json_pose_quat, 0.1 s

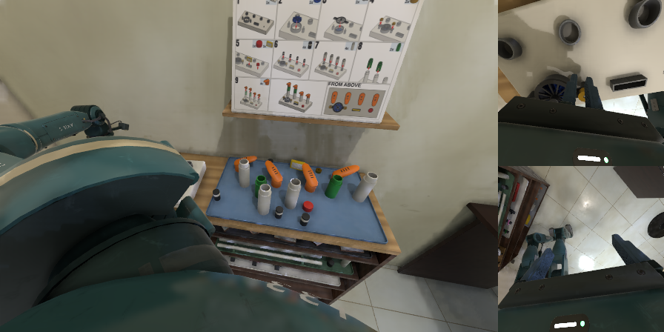R 282 -361 257, 0 0 -100, 0 -100 0, 110. L 40 740 91, 0 -1 -100, 32 -95 1, 15. Base. Head 49 41. Camera 84 64 530, 49 57 -66, 76 -65 0
{"right": {"position": [0.282, -0.361, 0.257], "rotation": [0.000, -1.000, 0.000, 0.000], "gripper": 0.110}, "left": {"position": [0.040, 0.740, 0.091], "rotation": [0.005, 0.987, 0.163, 0.000], "gripper": 0.015}, "base": [0.000, 0.000, 0.000], "head": [0.862, 0.720]}

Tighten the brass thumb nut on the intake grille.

{"left": {"rotation": [0.002, 0.997, -0.076, 0.002]}, "head": [0.860, 0.720]}
